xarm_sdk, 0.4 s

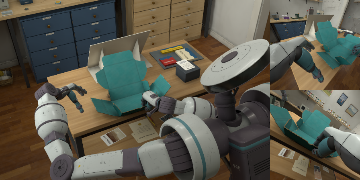R 693 15 899, 41 -1 -91, 91 -1 41, 0, tips 22 50 152, 29 68 154, 5 68 154. L 815 348 986, -19 -54 -82, -91 41 -6, 119, tips 21 14 152, 30 -129 153, 6 -130 155. Base. Camera -510 655 2101, 71 -34 -62, -45 -89 -2
right.set_servo_cartesian([693.4, 15.2, 899.0, 155.9, 0.0, 89.1])
right.set_gripper_position(0)
right.move_thumb(21.8, 49.5, 152.1)
right.move_index(29.4, 67.8, 154.1)
right.move_middle(5.5, 67.6, 153.5)
left.set_servo_cartesian([815.3, 348.3, 986.2, -175.8, -34.7, -116.9])
left.set_gripper_position(850)
left.move_thumb(21.4, 13.9, 151.7)
left.move_index(30.2, -129.4, 153.4)
left.move_middle(5.5, -130.4, 154.6)
base.move(0.0, 0.0, 0.0)

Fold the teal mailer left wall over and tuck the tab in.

right.set_servo_cartesian([714.5, 28.7, 898.8, 156.3, -0.4, 89.6])
right.set_gripper_position(3)
right.move_thumb(24.6, 71.5, 143.2)
right.move_index(29.0, 52.7, 147.8)
right.move_middle(6.5, 61.0, 150.6)
left.set_servo_cartesian([887.9, 338.0, 980.8, -179.2, -47.4, -104.1])
left.move_thumb(21.3, 13.8, 151.7)
left.move_index(30.1, -129.5, 153.4)
left.move_middle(6.0, -130.8, 154.7)
base.move(0.0, -0.1, 0.0)
